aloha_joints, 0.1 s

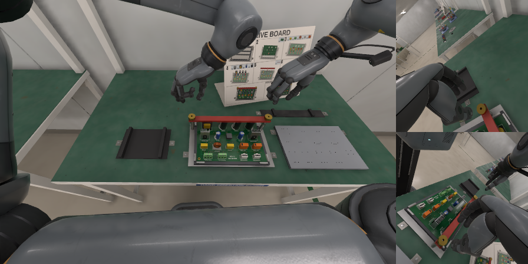R joints 77 103 -66 113 144 -81 -72, 444 -296 177, 0 0 -100, -16 99 0, 36, tips 17 20 124, 26 73 124, 6 73 125, -13 40 67. L joints 127 31 -108 84 -63 104 -28, 461 4 179, 1 0 -100, -2 -100 0, 36, tips 17 -20 123, 26 -73 124, 6 -73 124, -13 -40 66. Torso joints 545. Base. Head -3 56. Camera 121 -4 475, 56 -3 -83, -5 -100 0
[2.218, 0.542, -1.888, 1.470, -1.106, 1.819, -0.495, 0.37, 0.017, -0.020, 0.123, 0.026, -0.073, 0.124, 0.006, -0.073, 0.124, -0.013, -0.040, 0.066, 1.351, 1.804, -1.146, 1.966, 2.516, -1.409, -1.263, 0.38, 0.017, 0.020, 0.124, 0.026, 0.073, 0.124, 0.006, 0.073, 0.125, -0.013, 0.040, 0.067, 0.545, 0.000, 0.000, 0.000, -0.048, 0.981]

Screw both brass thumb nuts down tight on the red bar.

done
